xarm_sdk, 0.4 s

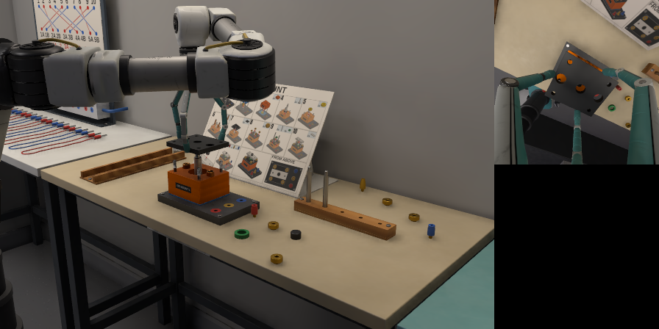R 414 -360 165, 0 0 -100, -45 -89 0, 110, tips 0 -55 199, 55 34 199, -55 34 199. Base. Camera -829 -868 532, 91 27 -31, 28 -96 -1
arm.set_servo_cartesian([413.8, -359.6, 165.2, 179.9, 0.1, -26.9])
arm.set_gripper_position(536)
arm.move_thumb(0.0, -55.3, 199.4)
arm.move_index(55.5, 33.6, 199.4)
arm.move_middle(-55.0, 33.9, 199.4)
base.move(0.0, 0.0, 0.0)

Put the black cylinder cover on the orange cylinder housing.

arm.set_servo_cartesian([414.7, -358.3, 140.9, 179.8, 0.3, -26.9])
arm.set_gripper_position(461)
arm.move_thumb(0.0, -44.4, 199.2)
arm.move_index(18.5, 24.6, 196.4)
arm.move_middle(-18.3, 23.4, 196.4)
base.move(0.0, -0.1, 0.0)
